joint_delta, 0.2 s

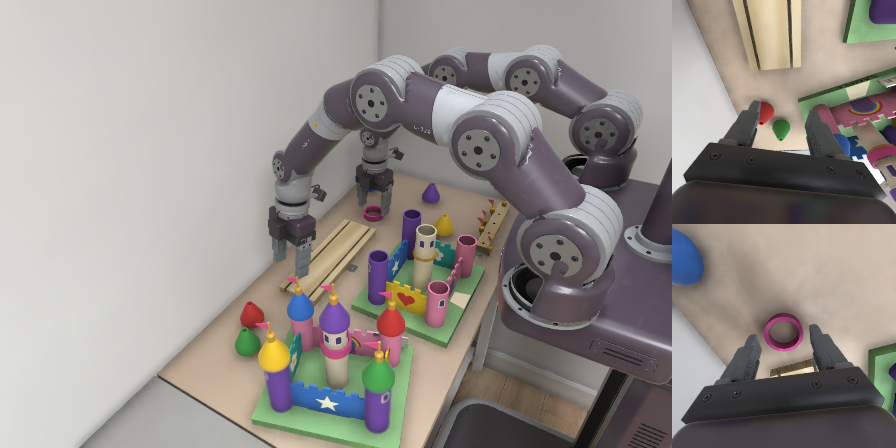R joints 6 66 20 56 0 38 -87, 563 -241 37, 1 0 -100, -99 16 -1, 69. L joints -7 48 22 69 -14 42 92, 550 167 137, 3 16 -99, -96 26 1, 64. Torso joints 746. Base. Camera 62 745 784, 44 -68 -59, -86 -52 -3

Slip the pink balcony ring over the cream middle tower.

L573547486461549497411500 B500500500
